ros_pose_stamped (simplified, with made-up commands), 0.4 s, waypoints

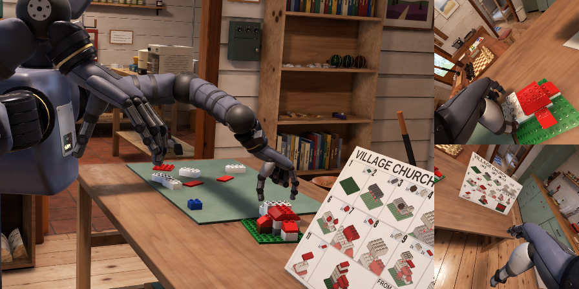R 331 -501 1108, 0 0 -100, 100 0 0, 96, tips 15 -12 123, 21 106 124, 4 106 125, -13 107 122, -28 104 102. L 624 120 882, 0 0 -100, -96 -27 0, 46, tips 14 -7 124, 12 -91 125, 6 -44 63, -10 -43 56, -22 -41 52. Base. Camera 485 -1348 1295, -1 98 -19, 100 2 5
right_pose: {position: {x: 0.3307, y: -0.5008, z: 1.1084}, orientation: {x: -0.707, y: -0.707, z: 0.000, w: 0.000}}
right_gripper: {position: 0.0960}
right_thumb: {thumb_x: 0.0150, thumb_y: -0.0121, thumb_z: 0.1231}
right_index: {index_x: 0.0211, index_y: 0.1057, index_z: 0.1242}
right_middle: {middle_x: 0.0040, middle_y: 0.1063, middle_z: 0.1253}
right_ring: {ring_x: -0.0125, ring_y: 0.1067, ring_z: 0.1216}
right_little: {little_x: -0.0281, little_y: 0.1044, little_z: 0.1022}
left_pose: {position: {x: 0.6243, y: 0.1195, z: 0.8823}, orientation: {x: -0.796, y: 0.605, z: -0.001, w: 0.001}}
left_gripper: {position: 0.0464}
left_thumb: {thumb_x: 0.0142, thumb_y: -0.0066, thumb_z: 0.1242}
left_index: {index_x: 0.0122, index_y: -0.0915, index_z: 0.1245}
left_middle: {middle_x: 0.0063, middle_y: -0.0444, middle_z: 0.0632}
left_ring: {ring_x: -0.0100, ring_y: -0.0426, ring_z: 0.0565}
left_little: {little_x: -0.0217, little_y: -0.0413, little_z: 0.0515}
base: {forward: 0.0000, left: 0.0000, turn_left: 0.000}

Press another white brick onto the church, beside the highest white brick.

right_pose: {position: {x: 0.3305, y: -0.5005, z: 1.1085}, orientation: {x: -0.707, y: -0.707, z: 0.000, w: 0.000}}
left_pose: {position: {x: 0.5975, y: 0.2688, z: 0.8985}, orientation: {x: -0.800, y: 0.599, z: -0.001, w: 0.000}}
left_gripper: {position: 0.0573}
left_thumb: {thumb_x: 0.0147, thumb_y: 0.0038, thumb_z: 0.1239}
left_index: {index_x: 0.0152, index_y: -0.0975, index_z: 0.1255}
left_middle: {middle_x: 0.0063, middle_y: -0.0435, middle_z: 0.0739}
left_ring: {ring_x: -0.0099, ring_y: -0.0410, ring_z: 0.0641}
left_little: {little_x: -0.0212, little_y: -0.0394, little_z: 0.0585}
base: {forward: 0.0001, left: 0.0000, turn_left: 0.000}
